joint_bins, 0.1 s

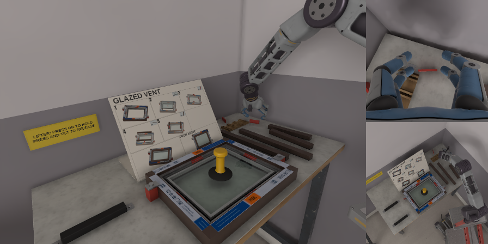R joints -15 54 83 -63 39 -160, 1007 56 52, 45 -46 -77, -72 -70 0, 60, tips 19 -38 147, 18 38 147, -18 38 146, -18 -38 146. Torso joints 445. Base. Camera 107 625 429, 91 -18 -37, -22 -97 -6

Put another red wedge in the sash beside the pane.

128 130 127 127 128 130 117 128 130 128 128 126 128 128 127 128 128 129 128 128 128 128 128
